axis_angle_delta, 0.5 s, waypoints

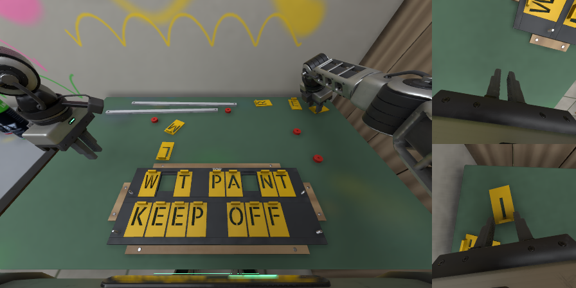R 647 -431 24, 17 -50 -85, -95 -31 0, 37. L 351 328 89, 0 0 -100, -100 0 0, 14. Base. Head 0 50. Camera 117 0 396, 65 0 -76, 0 -100 0

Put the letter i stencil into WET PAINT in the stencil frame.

right position: 0.0 0.0 0.7; rotation: 0.09 0.03 1.00 0.2; gripper: 0.0
left position: 0.0 0.0 0.0
base: 0.0 0.0 0.0
